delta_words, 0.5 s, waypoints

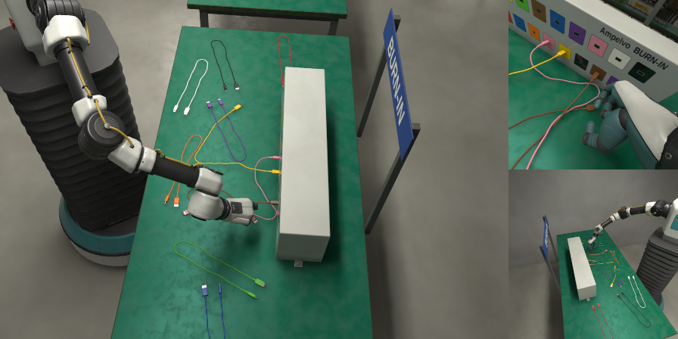R -8 1288 742, -4 95 29, 99 0 13, 13, tips 18 27 106, 18 67 108, 6 43 74, -10 40 66, -21 39 59. Base. Camera 1344, 3 82 57, 100 -3 0

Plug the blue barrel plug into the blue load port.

R left 95 down 24 near 26 ccw 16 close 1t500500500i500499500m500499500r500500500l500500500
